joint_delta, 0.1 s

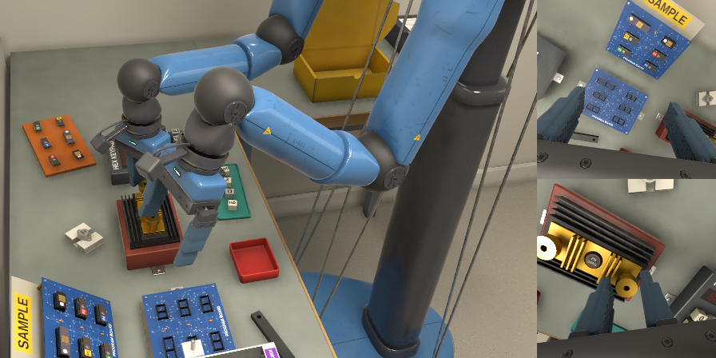R joints -24 19 79 0 -98 165, 515 -26 101, 0 0 -100, 62 -78 0, 33. L joints 9 11 118 2 -109 -169, 525 282 257, 34 3 -94, 31 -95 9, 94. Torso joints 761. Base. Camera 633 949 895, -28 -73 -62, -95 29 8

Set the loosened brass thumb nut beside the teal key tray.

R500499501500500521479 B500500500
